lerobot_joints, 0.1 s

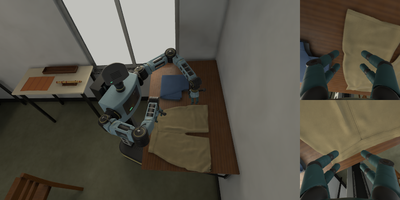R joints 101 8 -101 118 -84 77 24, 279 41 136, 0 -1 -100, -11 -99 1, 50, tips 18 -34 131, 19 33 131, -19 33 131, -19 -34 132. L joints 109 58 -116 98 -81 79 -22, 488 302 142, -1 -1 -100, 53 -85 0, 50, tips 18 34 132, 19 -33 131, -19 -33 131, -19 33 131. Torso joints 689. Base. Camera 676 -519 1326, -36 47 -81, 89 45 -13
{"right_j1.pos": 101.3, "right_j2.pos": 8.5, "right_j3.pos": -101.1, "right_j4.pos": 118.1, "right_j5.pos": -84.3, "right_j6.pos": 77.1, "right_j7.pos": 24.3, "right_grip.pos": 45, "right_thumb_x.pos": 18.4, "right_thumb_y.pos": -33.7, "right_thumb_z.pos": 130.8, "right_index_x.pos": 18.6, "right_index_y.pos": 32.9, "right_index_z.pos": 131.0, "right_middle_x.pos": -18.6, "right_middle_y.pos": 33.2, "right_middle_z.pos": 130.6, "right_ring_x.pos": -18.6, "right_ring_y.pos": -33.5, "right_ring_z.pos": 131.6, "left_j1.pos": 108.8, "left_j2.pos": 58.4, "left_j3.pos": -116.0, "left_j4.pos": 97.8, "left_j5.pos": -81.0, "left_j6.pos": 79.3, "left_j7.pos": -22.0, "left_grip.pos": 45, "left_thumb_x.pos": 18.1, "left_thumb_y.pos": 33.7, "left_thumb_z.pos": 131.5, "left_index_x.pos": 18.6, "left_index_y.pos": -32.9, "left_index_z.pos": 131.3, "left_middle_x.pos": -18.6, "left_middle_y.pos": -33.0, "left_middle_z.pos": 130.7, "left_ring_x.pos": -18.6, "left_ring_y.pos": 33.2, "left_ring_z.pos": 130.5, "t1.pos": 688.6, "forward.pos": 0.0, "left.pos": 0.0, "turn_left.pos": 0.0}

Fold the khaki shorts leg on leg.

{"right_j1.pos": 99.6, "right_j2.pos": 0.0, "right_j3.pos": -102.1, "right_j4.pos": 113.6, "right_j5.pos": -86.2, "right_j6.pos": 75.2, "right_j7.pos": 17.5, "right_grip.pos": 45, "right_thumb_x.pos": 18.4, "right_thumb_y.pos": -34.2, "right_thumb_z.pos": 130.8, "right_index_x.pos": 18.6, "right_index_y.pos": 32.6, "right_index_z.pos": 131.0, "right_middle_x.pos": -18.6, "right_middle_y.pos": 33.3, "right_middle_z.pos": 130.5, "right_ring_x.pos": -18.6, "right_ring_y.pos": -33.4, "right_ring_z.pos": 130.6, "left_j1.pos": 105.4, "left_j2.pos": 55.1, "left_j3.pos": -115.9, "left_j4.pos": 88.0, "left_j5.pos": -80.4, "left_j6.pos": 77.4, "left_j7.pos": -32.4, "left_grip.pos": 45, "left_thumb_x.pos": 18.1, "left_thumb_y.pos": 34.2, "left_thumb_z.pos": 131.5, "left_index_x.pos": 18.6, "left_index_y.pos": -32.6, "left_index_z.pos": 130.9, "left_middle_x.pos": -18.6, "left_middle_y.pos": -33.8, "left_middle_z.pos": 131.2, "left_ring_x.pos": -18.6, "left_ring_y.pos": 33.2, "left_ring_z.pos": 131.5, "t1.pos": 688.5, "forward.pos": 0.1, "left.pos": -0.1, "turn_left.pos": 0.0}
